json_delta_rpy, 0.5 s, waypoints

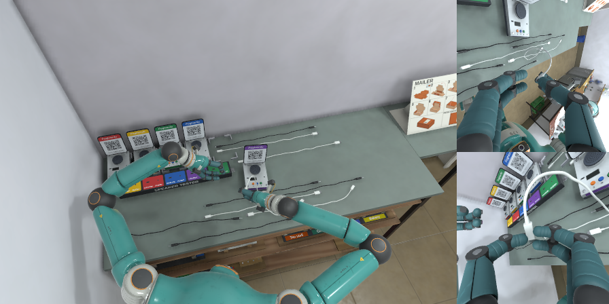R 496 -33 240, 45 70 -55, 14 -66 -73, 6, tips 0 -16 129, 12 8 131, -12 6 130. L 522 73 320, 18 -66 -73, 13 -72 69, 17, tips 0 18 146, 12 -17 147, -12 -17 147. Base. Camera -144 -88 1388, 58 11 -80, 17 -99 -1

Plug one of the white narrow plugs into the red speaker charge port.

{"right": {"position": {"x": 0.1, "y": 0.0, "z": -0.5}, "rotation": {"roll": -37.0, "pitch": -28.0, "yaw": 41.2}, "grip": 0.00, "thumb": {"thumb_x": 0.0, "thumb_y": 5.0, "thumb_z": -3.0}, "index": {"index_x": 0.0, "index_y": -4.1, "index_z": -2.3}, "middle": {"middle_x": 0.0, "middle_y": -2.7, "middle_z": -1.4}}, "left": {"position": {"x": -17.1, "y": -28.7, "z": -11.0}, "thumb": {"thumb_x": 0.0, "thumb_y": 0.0, "thumb_z": -0.4}, "index": {"index_x": 0.0, "index_y": -0.1, "index_z": -0.2}, "middle": {"middle_x": 0.0, "middle_y": -0.1, "middle_z": -0.2}}, "base": {"forward": 0.0, "left": -0.2, "turn_left": 0.0}}
